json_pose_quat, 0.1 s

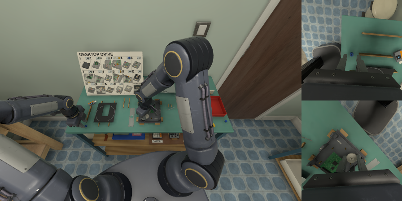R 403 -85 49, 1 -1 -100, -57 82 -1, 30. L 453 293 38, 0 0 -100, 97 -25 0, 30. Base. Head -15 54. Camera 43 -17 724, 56 -15 -81, -26 -97 0
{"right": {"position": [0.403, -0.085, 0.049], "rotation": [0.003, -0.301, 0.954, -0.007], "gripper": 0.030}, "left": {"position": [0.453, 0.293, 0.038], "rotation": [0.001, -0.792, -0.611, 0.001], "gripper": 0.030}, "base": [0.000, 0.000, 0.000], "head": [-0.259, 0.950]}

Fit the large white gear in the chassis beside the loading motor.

{"right": {"position": [0.404, -0.086, 0.047], "rotation": [0.001, -0.303, 0.953, -0.006], "gripper": 0.001}}
